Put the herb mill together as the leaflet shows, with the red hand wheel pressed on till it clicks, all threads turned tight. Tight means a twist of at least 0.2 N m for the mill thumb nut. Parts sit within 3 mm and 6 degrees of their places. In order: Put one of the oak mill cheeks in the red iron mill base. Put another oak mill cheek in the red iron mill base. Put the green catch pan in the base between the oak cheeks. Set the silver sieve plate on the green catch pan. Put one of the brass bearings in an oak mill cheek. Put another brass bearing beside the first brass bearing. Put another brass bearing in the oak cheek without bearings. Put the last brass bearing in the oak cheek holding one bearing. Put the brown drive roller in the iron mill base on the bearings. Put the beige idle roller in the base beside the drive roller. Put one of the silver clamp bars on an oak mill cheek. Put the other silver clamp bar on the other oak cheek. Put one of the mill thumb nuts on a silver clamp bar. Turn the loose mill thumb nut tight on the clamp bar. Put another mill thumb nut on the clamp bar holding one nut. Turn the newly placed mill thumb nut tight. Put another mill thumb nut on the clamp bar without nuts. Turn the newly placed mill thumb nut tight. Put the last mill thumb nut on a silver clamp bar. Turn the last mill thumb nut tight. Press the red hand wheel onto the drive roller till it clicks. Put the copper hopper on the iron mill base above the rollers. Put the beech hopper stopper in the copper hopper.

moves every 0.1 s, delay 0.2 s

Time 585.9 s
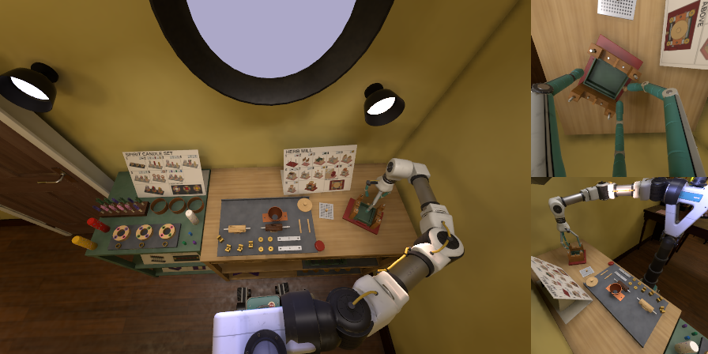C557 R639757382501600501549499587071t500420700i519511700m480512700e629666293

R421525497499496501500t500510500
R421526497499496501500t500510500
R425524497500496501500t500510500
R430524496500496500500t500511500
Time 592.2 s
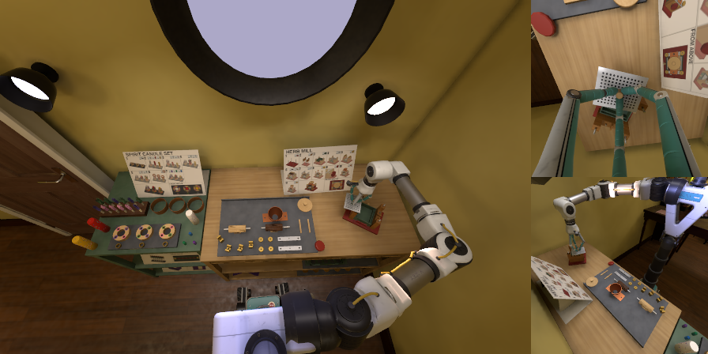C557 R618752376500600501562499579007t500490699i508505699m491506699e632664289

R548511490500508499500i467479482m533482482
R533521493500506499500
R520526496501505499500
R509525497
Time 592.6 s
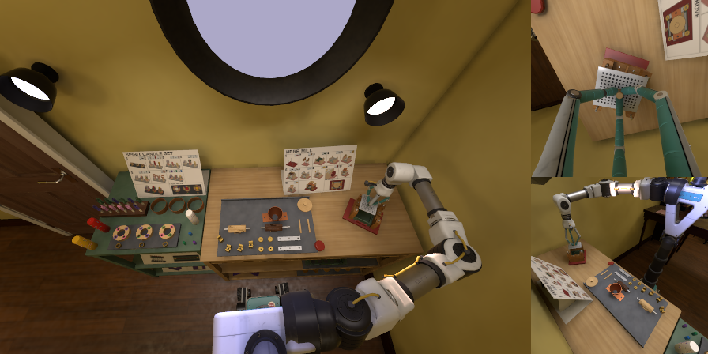C557 R636753373500600501570500572007t500490699i508505699m491506699e634663284

R503521498
R501513498t500525490i465481481m531480483
R499506498500500500500
R499501499
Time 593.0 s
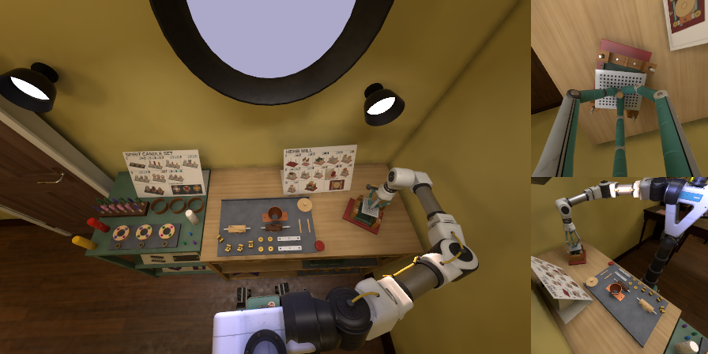C557 R640761372501600501572499569007t500490699i510504700m492507698e634665284

hold
Ri464482481m530479483
hold
R498499498
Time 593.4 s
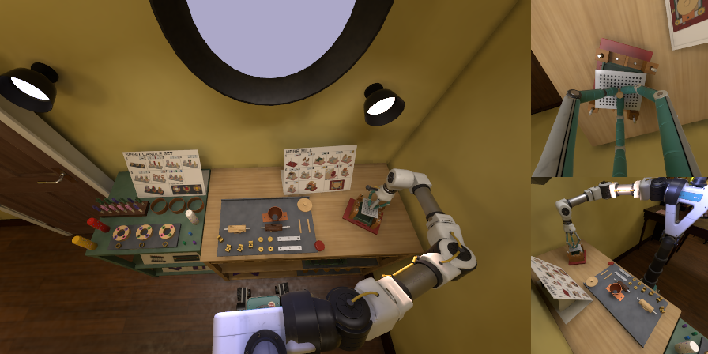C557 R640762372500600501572499569007t500490699i509504700m492507699e633666284

R498503498501502500500
R498508499502505501500
R499516499503511502500i464483481m530478483
R499523498504514502500
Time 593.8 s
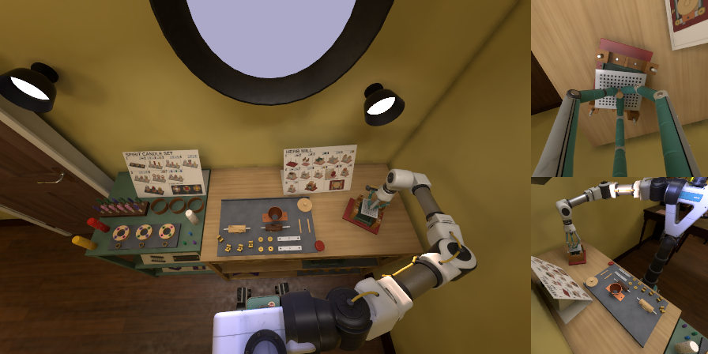C557 R640762372500600501572499569007t500490699i509504700m492507699e633666284

R499528498503513502500e497508503
R499530498
R498528499
R498525499501502500500
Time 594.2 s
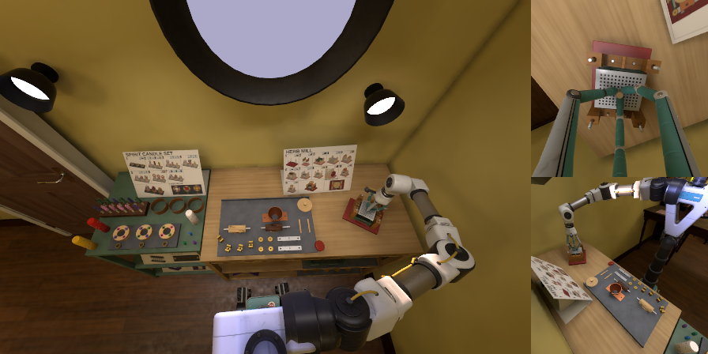C557 R640770372498600505581499559007t500490699i509505700m492506699e633668284

R499520498
R499514498
R499508498t500524490i463483480m529477482
Rt500528488i459481477m533475479
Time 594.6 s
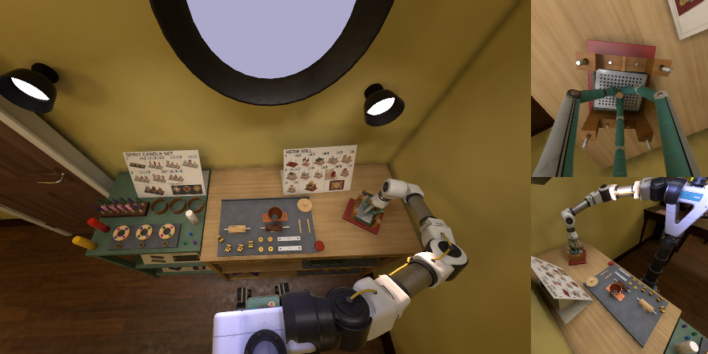C557 R640778372498600505582498557007t500490699i509505700m492506699e632670285

Rt500531486i455479474m537473476
Rt501535484i452477470m541471472
hold
hold
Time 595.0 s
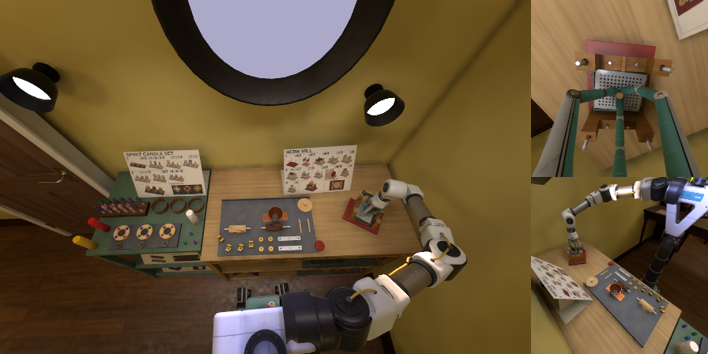C557 R641778374498600506582498557007t500491698i509505699m492506698e633671287

R499502498t501534484m541470472
R499498498
R499497498
R499497498
hold
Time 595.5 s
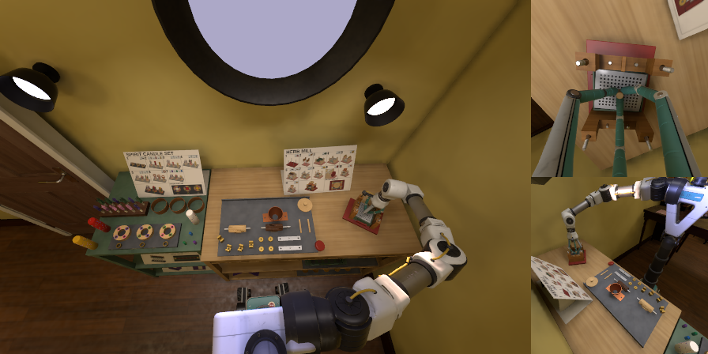C557 R641778373498600506582498557007t500491698i509505699m492506698e633671286

hold
R499500500500498499500t501527488i459482477m533474479
R500502501500496499500t501524491i463485481m529477483
R500505501t501524491
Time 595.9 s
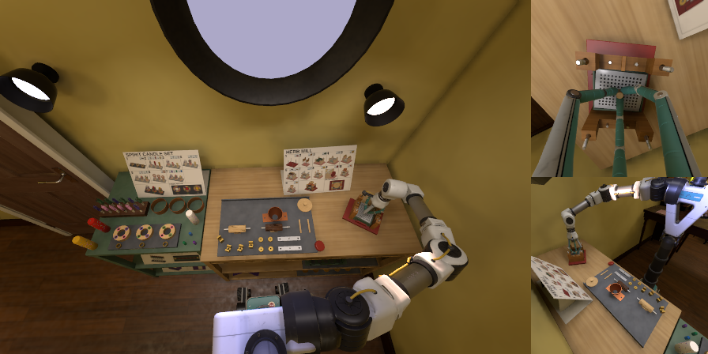C557 R640778373498600506582498557007t500491698i509505699m492506698e632671285

R500507501t501528488i459482477m534475479
Rt501532486i456480474m538473476
R500507500t501535483i452478470m542471472
Rt501535483
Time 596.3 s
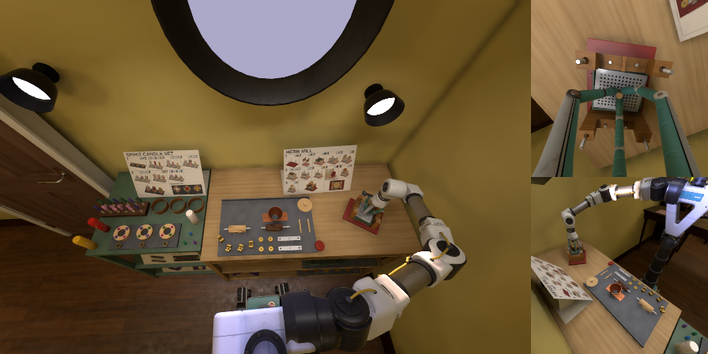C557 R641778374499600506580498560007t500490699i508505699m491505698e632671287

Rt501535484
Rt501534484
hold
R500506500
R500502500
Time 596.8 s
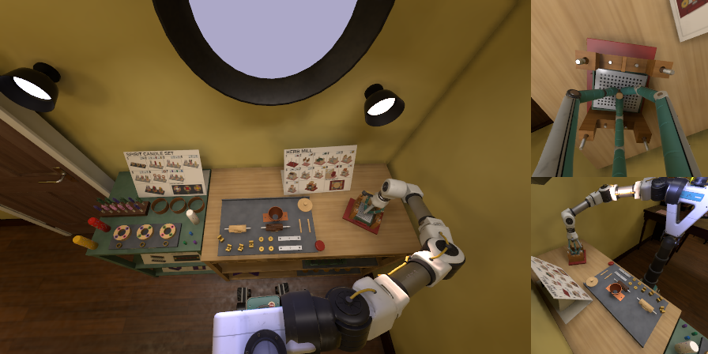C557 R641778374499600506580498560007t500490698i508505699m491505698e633672288

R500498500
R500497500
R499495499t501531487i456479474m539473475
Rt501525490i463483480m533477480
Rt501529488i459480476m538474476
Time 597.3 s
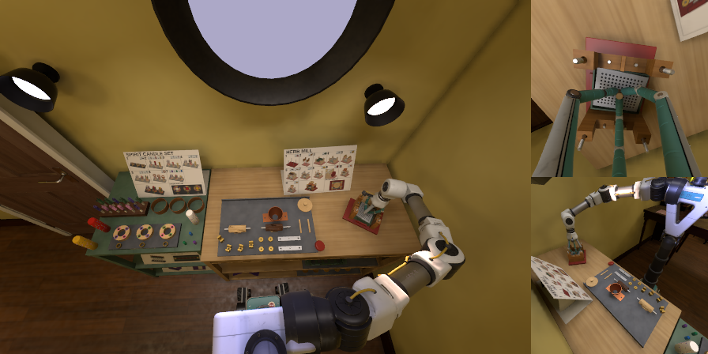C557 R641779374499600505580498560007t500491698i507505699m490505699e632672287

R498497498500500500500t501532485i455478472m541472472
Rt501534484i453476470m544471470
Rt501527489i461481478m536476478
Rt501523491i465483482m532478482
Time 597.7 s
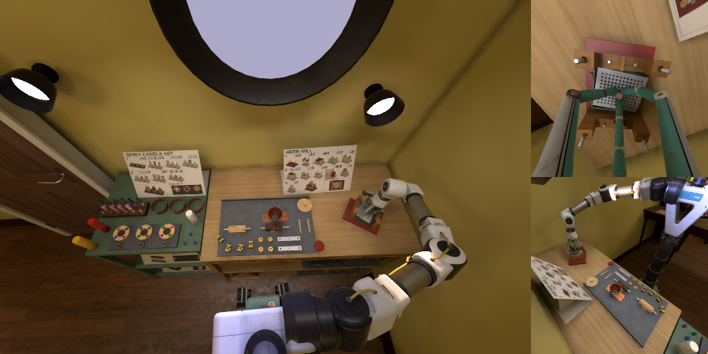C557 R640778373499600506580498560007t500491698i507505699m490505698e632671286

R498498499499497499500
R498500500497492497500
R497503500496490496500
R497505500
R498506499i466483482m533480481
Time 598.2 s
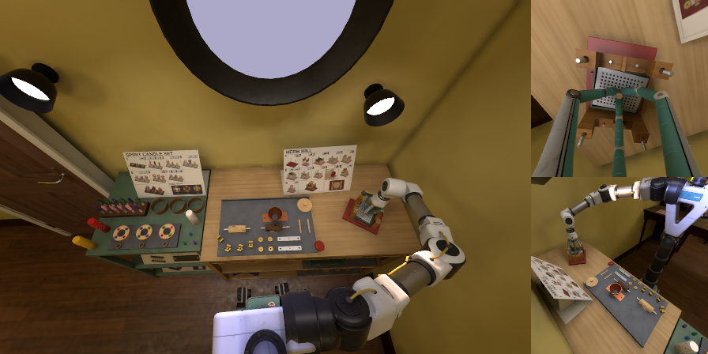C557 R640778373500600504577498563007t500490698i507505699m490505699e631671287

R498504499t500526490i465481481m537479479
Rt500529488i461478477m541477475
Rt500532485i457476473m544474471
Rt500534484i456475471m546474469
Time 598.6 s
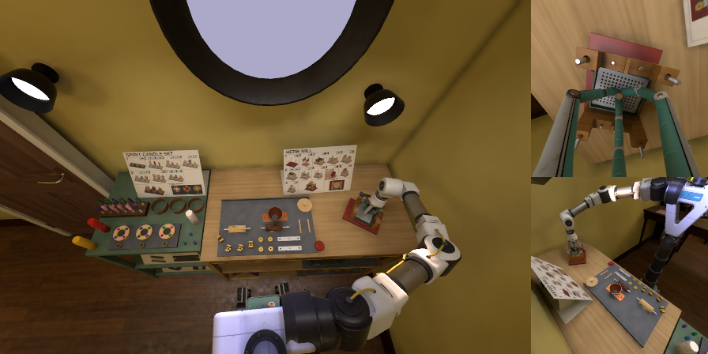C557 R640780373502600502574498567007t500490699i507506699m489505699e630672289

hold
hold
R498498498
R497498497
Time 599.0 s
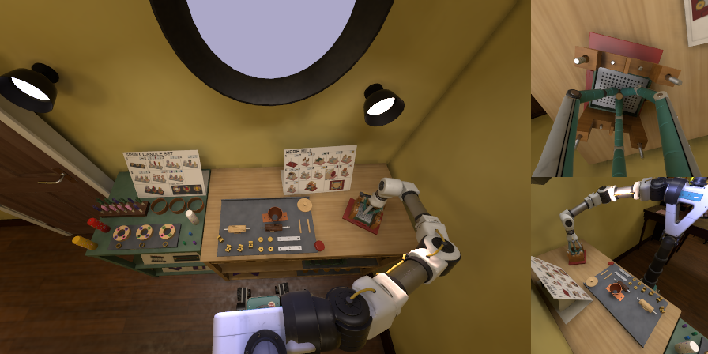C557 R640780373502600502574497567007t500491698i507505699m490505699e630672289

hold
hold
hold
hold
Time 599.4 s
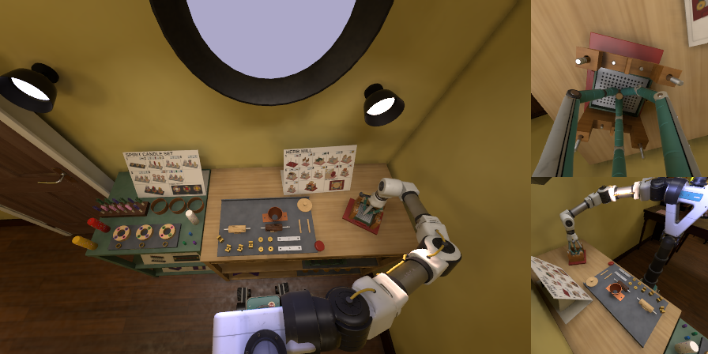C557 R640780373502600502574497567007t500491698i507505699m490505699e630672289

Ri456474471m546475469
hold
R497498498
hold
Rt500526489i464478479m539479477
hold
Rt500530487i460476475m543477473
Rt500523491i468480482m536481480
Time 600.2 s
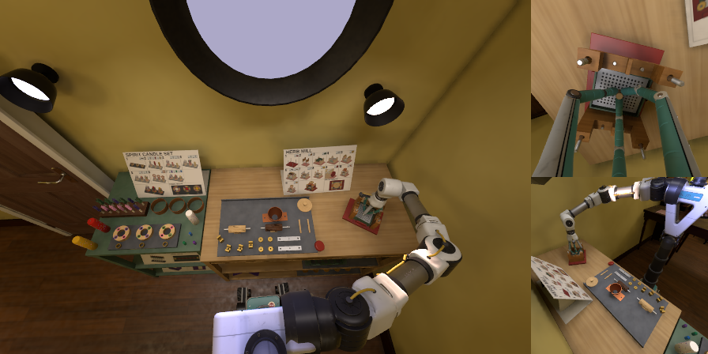C557 R640780373502600502574497567007t500491698i507505699m490505699e630672288

Rm536482480
Rt500517494i475485488m528486486
Rt500506498i491495496m510495496
Rt500499500i500501500m499500500
Ri501501500m499500500
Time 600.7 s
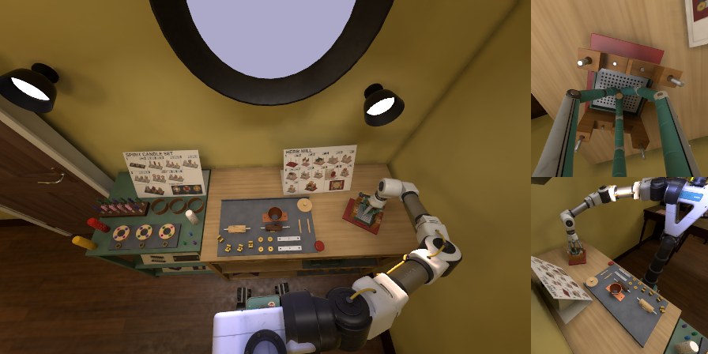C557 R639780373502600502574497567008t500490699i508505699m490505699e630672288

Rt500498500i501500500m499500500
Rt500498500i501500500m499501500
Rt500494500i506503500m496502500
Rt500493501i508504500m494504500
Rm495503500
Rm498502500
Rt500499500
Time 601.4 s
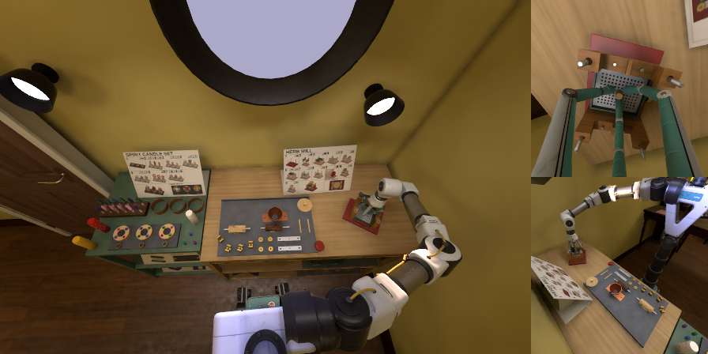C557 R639780373502600502574498567022t500483699i514509700m484509699e630672288

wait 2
R499490499
R499480498
R498465498
R496454497
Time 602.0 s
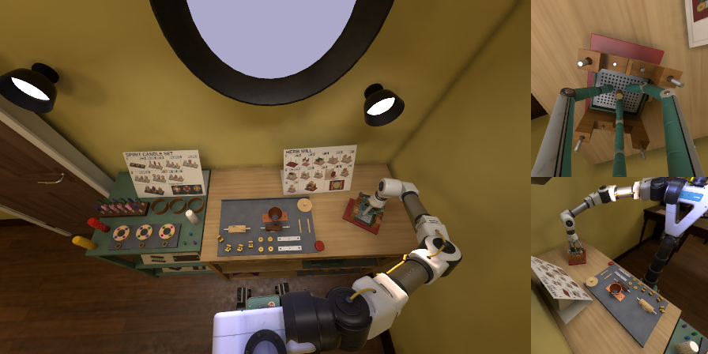C557 R640780373502600502574498567028t500480700i517511700m482511699e630672288

R487444495500502500500
R475439492500504500500
R455450486499507500500
R437466482499509501500
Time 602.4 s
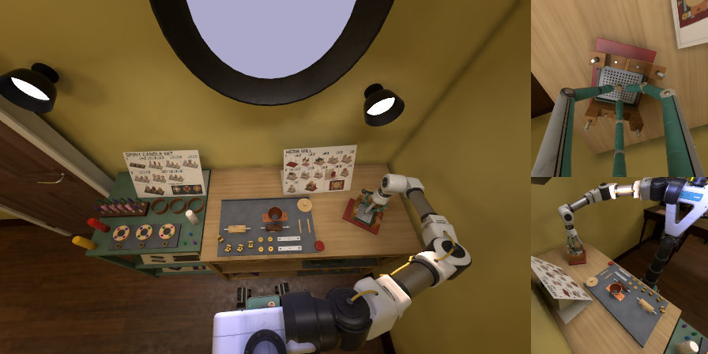C557 R639769372502600502574497567028t500480700i517511700m482511699e633667285

R424485478499511501500
R417499476499511501500
R415506475499511501500
R414509475499511501500e496505510
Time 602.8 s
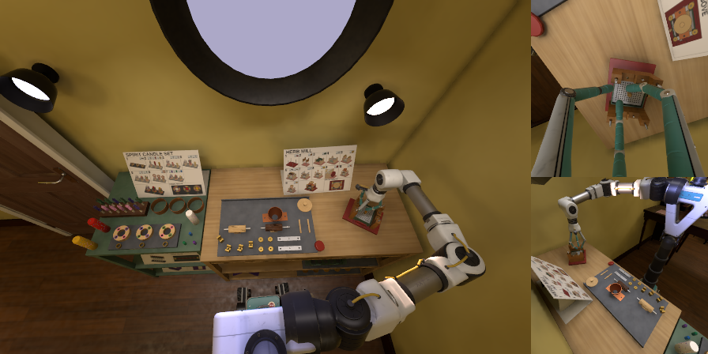C557 R623756368502600502580497560028t500480700i517511700m482511699e635663281

R414510475500511501500e494507514
R414510476500512501500e491508520
R414511475500511501500
R414511475499512501500
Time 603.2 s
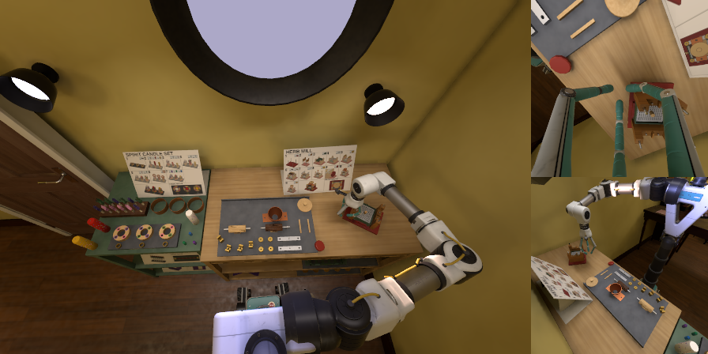C557 R597758361502600501586498551028t500480700i517511700m482511699e634664283

R414511475499511501500
R414510476499511501500
R414510476500511501500
R415510476500511500500e468521542
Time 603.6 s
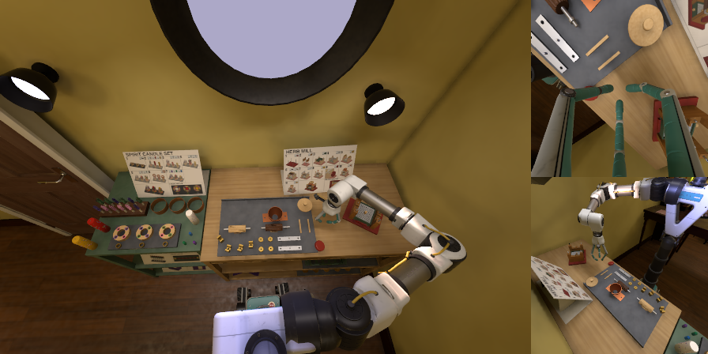C557 R571762354501600501592498540028t500480700i517511700m482511699e630668292

R415511475500512500500e462525543
R415511475500512500500e457525544
R415511475500512501500
R414510475500511501500
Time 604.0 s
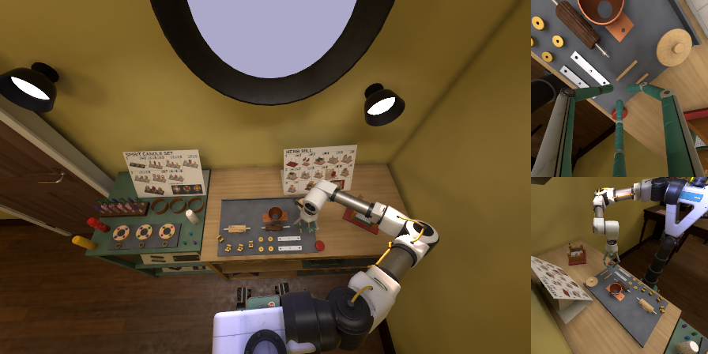C557 R545766347501600500596499529028t500480700i517511700m482511699e620675305

R415510475500511501500
R415510476500511501500
R419510477500510500500
R424509478500509500500
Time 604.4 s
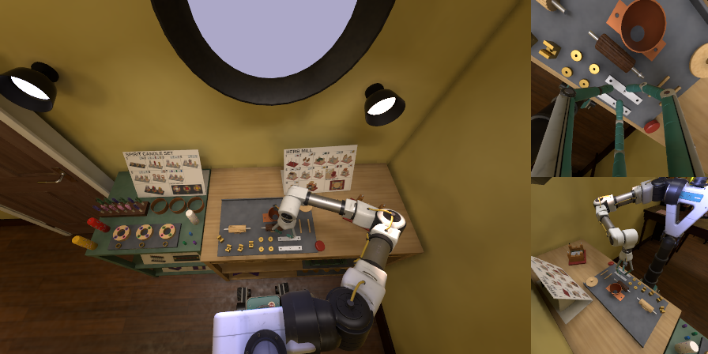C557 R523769341501600500598499518028t500480700i517511700m482511699e604684319

R432509480500507500500
R440508482500506501500
R451510485
R462513488
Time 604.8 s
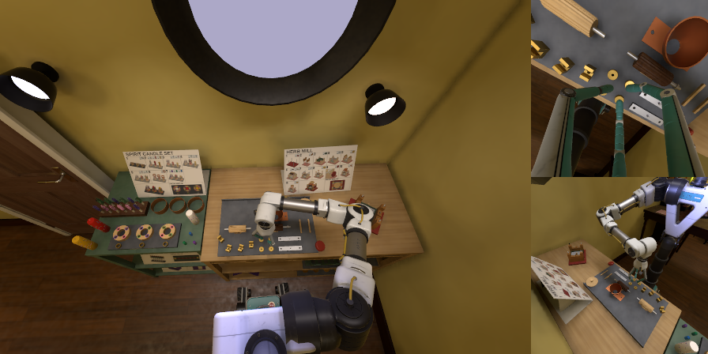C557 R499772334501600500600499508028t500480700i517511700m482511699e584693328

R475515492
R486516495
R494511498501501500500
hold
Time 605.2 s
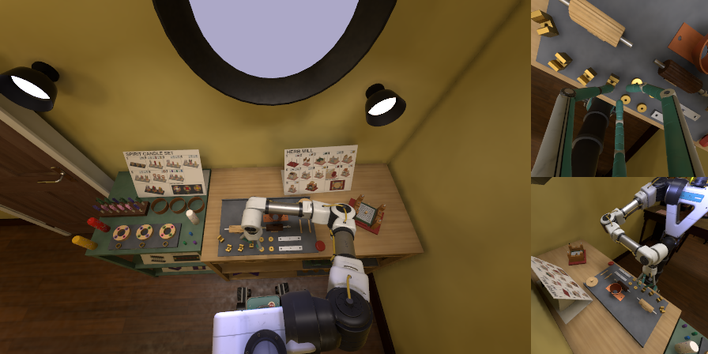C557 R485776330500600499600500503028t500480700i517511700m482511699e572698330

hold
hold
R499500499
hold
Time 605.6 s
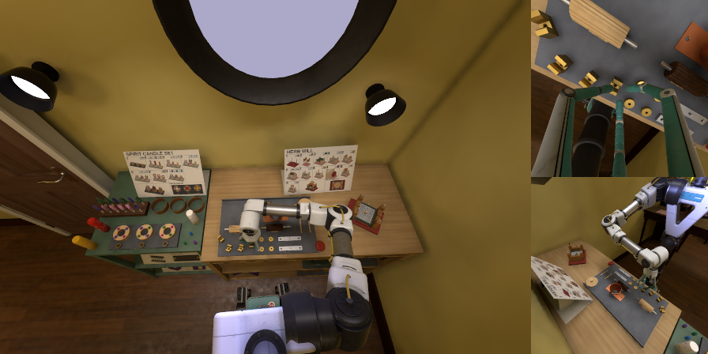C557 R482779330500600500600500502028t500480700i517511700m482511699e571699330

Rt500487500i494496500m507496500
hold
hold
Rt500497500
hold
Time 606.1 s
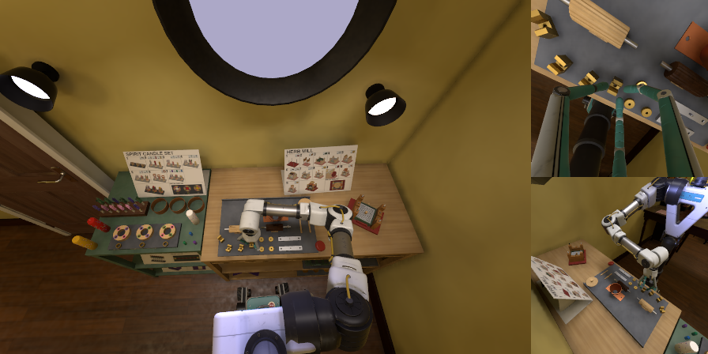C557 R482780330500600500600500503027t500468700i512507700m488507699e571699330

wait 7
R500500499
hold
hold
R500507499
R501515499500499500500
R501522499
R501524499
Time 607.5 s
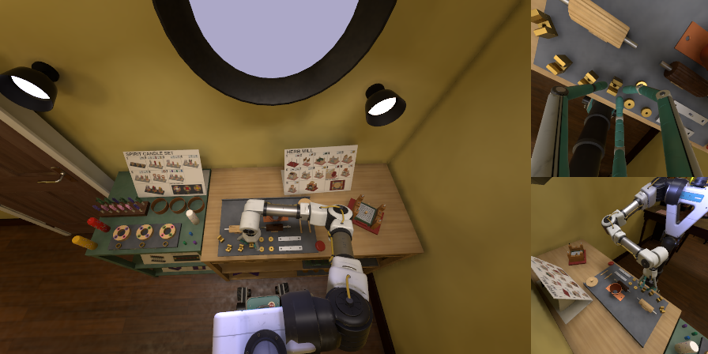C557 R483780330500600500600500503027t500467700i512507700m489507699e571699329

R500521499
R499517499
hold
R499505499
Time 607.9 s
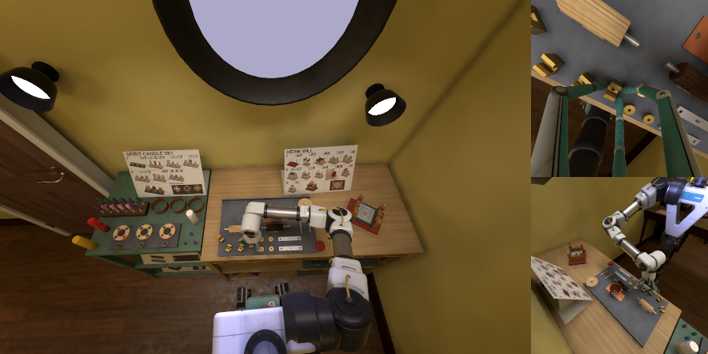C557 R483787330500600500600500503027t500467700i512507700m489507699e571702328

hold
Rt500499500m499499501
Rt500498500i501499501
hold
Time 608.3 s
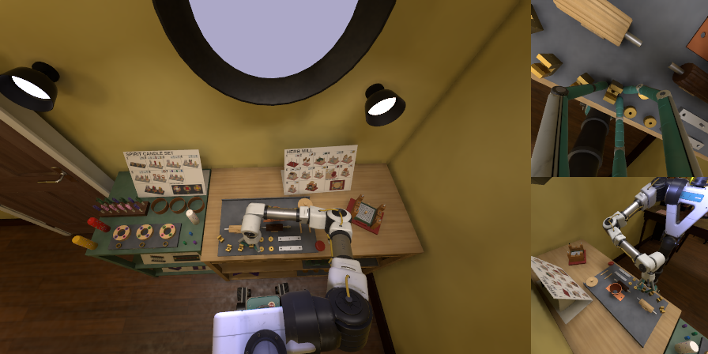C557 R483789330500600500600500504027t500467699i511507699m489507699e571703328

Rt500498500i502499502m499499502
R499501499
R499499499
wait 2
Rt500502500i500500498m499501498
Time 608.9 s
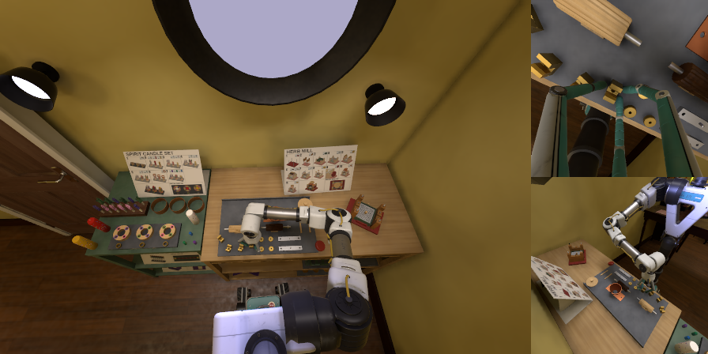C557 R483788330500600500600500504027t500465699i511506700m489506700e570703328

hold
Ri500501497m498501497
Ri500501500m499500500
Rt500507500i495497501m506496501
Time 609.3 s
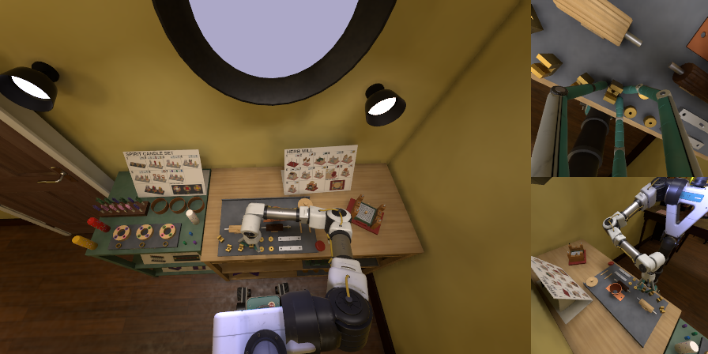C557 R483789330500600500600500503027t500467699i511506699m489507699e571703328

Rt500512500
Ri495497501
Rt500511499i497498500m503498500
Rt500512499i495496500m505496500
Rt500513498i494494499m506494499
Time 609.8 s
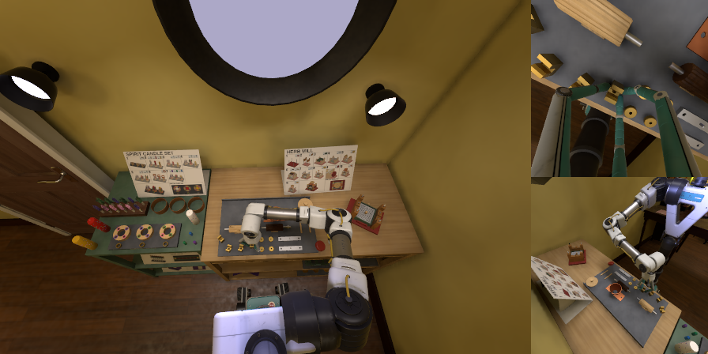C557 R483788330500600500600500503017t500474700i507505700m492505700e571703328

Rt500513497i493492498m508492498
Rt500513495i492490496m509490496
Rt500511495i491488494m510488494
Rt500509495i492487493m510487493
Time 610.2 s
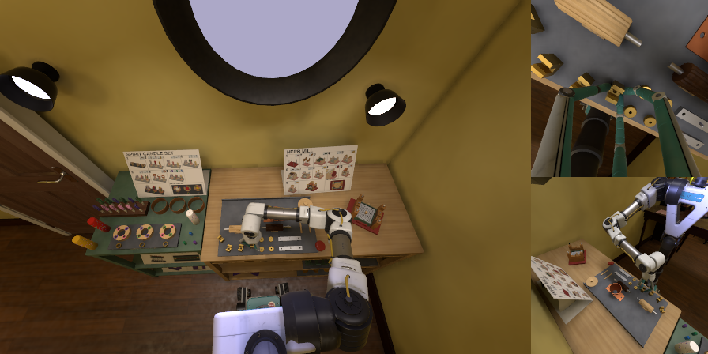C557 R483788330500600500600500503015t500475701i507505701m493505701e571703328

hold
hold
hold
hold
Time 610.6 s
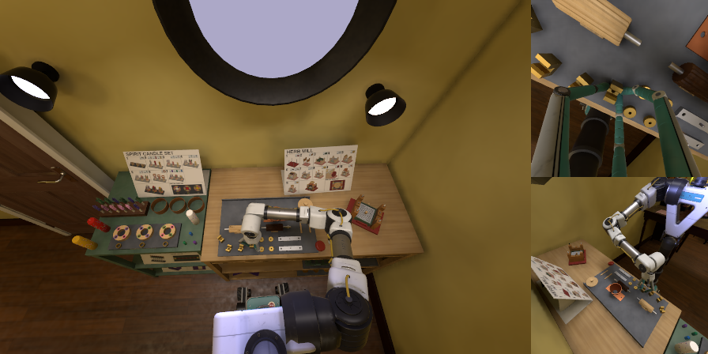C557 R483789330500600500600500503013t500472699i506502699m495502699e571703328

R499490499
R501481500
R510472502
R522468504500501500500
R541471508500502500500
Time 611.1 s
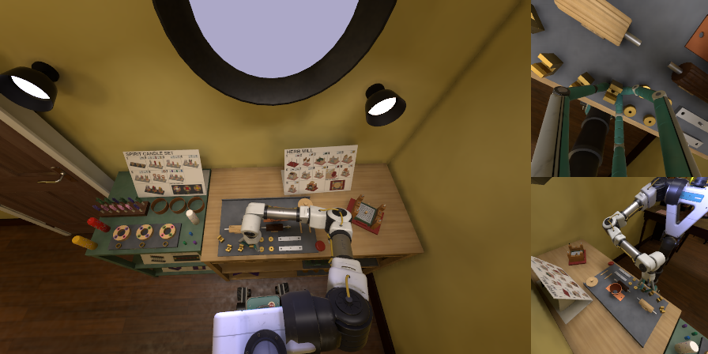C557 R483787330500600500600500503013t500471699i506501699m496502699e571702328

R558476512500504500500
R571482514500506500500
R578483515499507500500
R581483516500508500500
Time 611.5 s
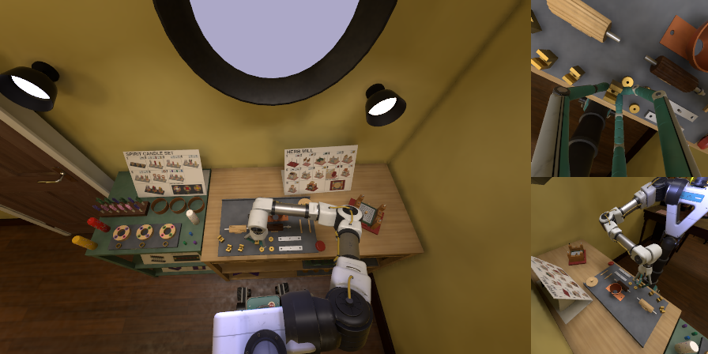C557 R494778332500600500600500502013t500471699i506501699m495501699e582696327

R582483517500508499500
R583484517500508499500
R583484517500508499500
R583484517499508500500
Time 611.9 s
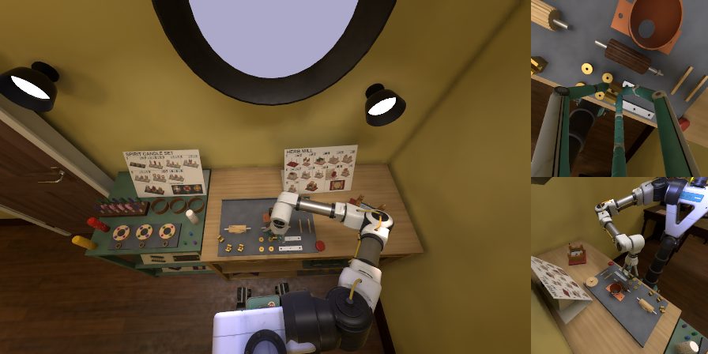C557 R517774337499600500600501494013t500471699i506501699m496501699e603688318

R583483517500509500500
R583483517500509500500
R583483516500509499500
R583483517500508499500
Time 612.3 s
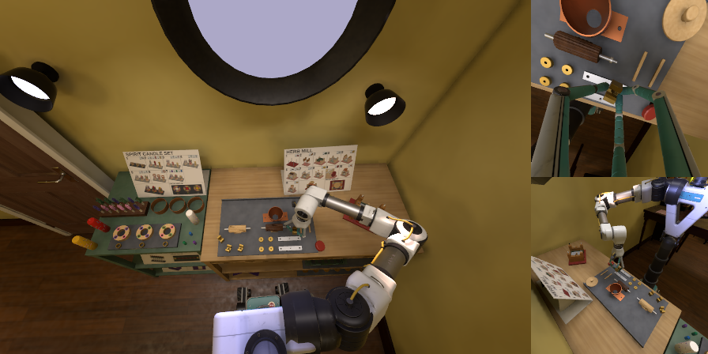C557 R540770342500600500599500486013t500471699i506501699m495501699e621679304

R583483517500508499500
R583483517500508500500
R583483517500508500500
R583483517500509500500
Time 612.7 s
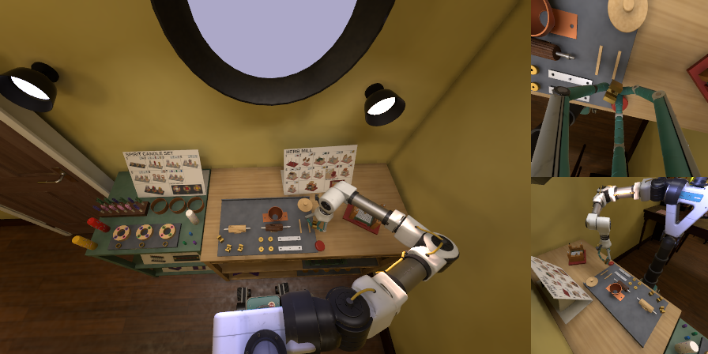C557 R568765348500600499597500476013t500471699i506501699m496501699e631671290

R583483517501509499500
R583483517501509499500
R584483516501508499500
R583483517501508500500
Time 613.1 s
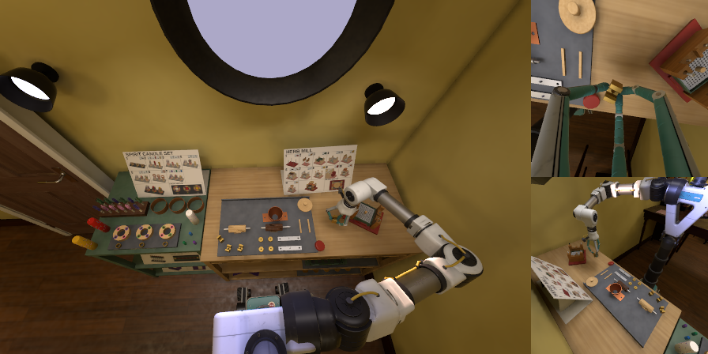C557 R591761353499600499595500469013t500471699i506501699m496501699e636665279

R583483516500508500500
R583483516500508499500
R582483516500508499500e498499509
R577486516501508499500e496501513
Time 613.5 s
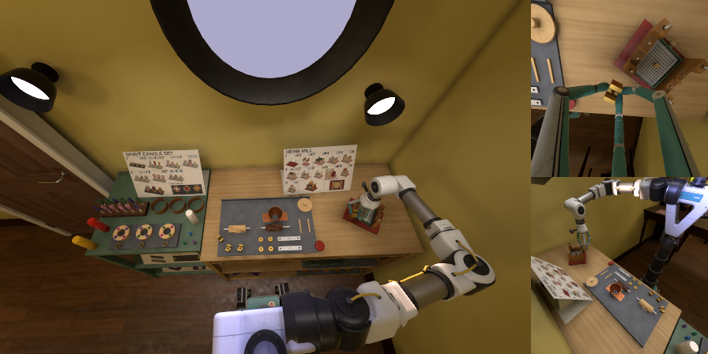C557 R619756360499600499591500459013t500471699i506501699m496501699e638662275

R572489514501507499500e495501518
R562499512501505499500e493507522
R551511509501504499500
R536521506
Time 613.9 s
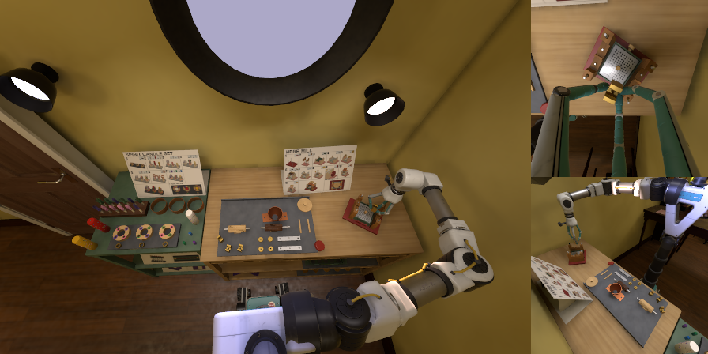C557 R644752365499600499588500452013t500471699i506501699m496501699e636661277

R522527503
R510526501500501499500
R503521500
R500513499
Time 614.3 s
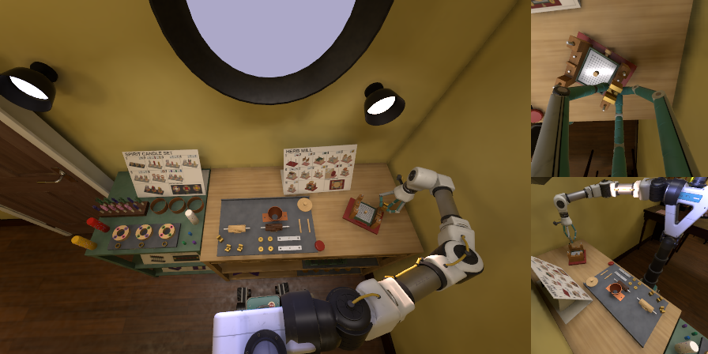C557 R658756367499600499586500449013t500471699i506501699m496501699e634664282

hold
hold
hold
hold
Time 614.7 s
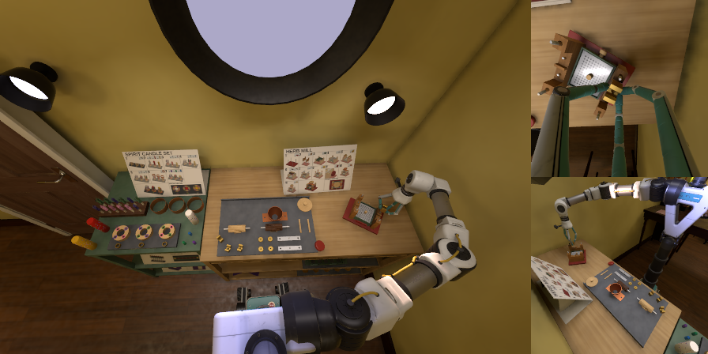C557 R659762368500600499586500448013t500471699i506501699m496501699e633666284

hold
hold
R498497498
R498496498
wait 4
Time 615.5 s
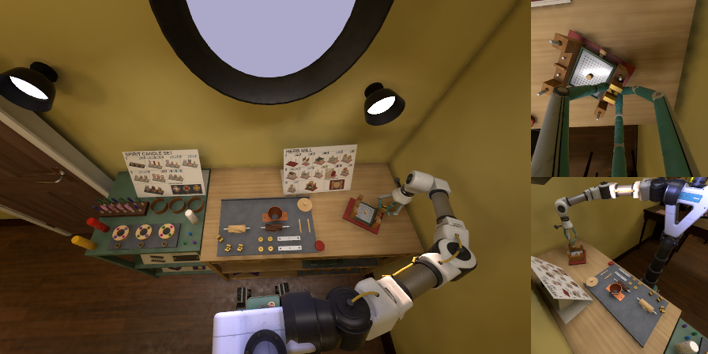C557 R659762368500600499586500448013t500471699i506501699m496501699e633666284

R498498498
R497498498500500501500
R497499497
R498501498
R498504498
R499505499
R499506499
